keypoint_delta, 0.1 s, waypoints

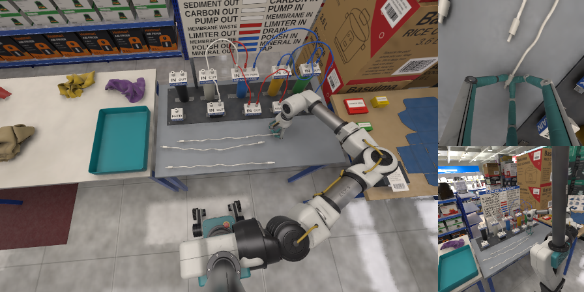R 324 968 450, 2 100 0, -8 0 100, 6, tips 0 -13 198, 5 6 197, -4 6 197. Base. Camera 1739, 0 93 36, 100 1 0

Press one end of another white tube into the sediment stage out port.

R460509497576486502576486510t500520493i484486491m516487491 B500499500
